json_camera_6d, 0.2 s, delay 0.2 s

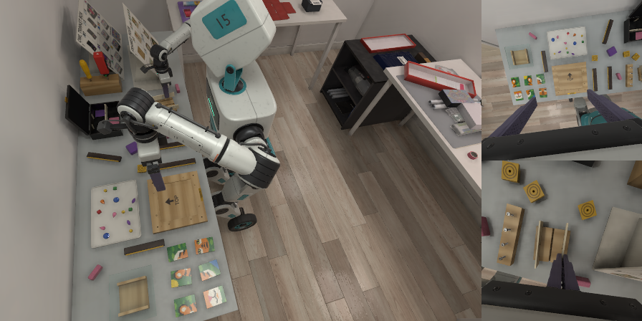R -400 -355 1415, -11 52 85, -39 -80 44, 3. L -246 18 776, -10 51 85, -28 -84 47, 128. Base. Camera 1121, 10 -51 -85
{"right": {"position": [-0.400, -0.355, 1.415], "rotation": [-0.913, 0.286, -0.290, -0.393, -0.805, 0.445], "gripper": 0.003}, "left": {"position": [-0.246, 0.018, 0.776], "rotation": [-0.954, 0.193, -0.231, -0.283, -0.836, 0.470], "gripper": 0.128}, "base": [0.000, 0.000, 0.000]}

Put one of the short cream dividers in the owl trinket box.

{"right": {"position": [-0.454, -0.341, 1.350], "rotation": [-0.926, 0.263, -0.270, -0.363, -0.814, 0.454], "gripper": 0.000}, "left": {"position": [-0.247, 0.018, 0.776], "rotation": [-0.954, 0.193, -0.231, -0.283, -0.836, 0.470], "gripper": 0.128}, "base": [0.000, 0.000, 0.000]}
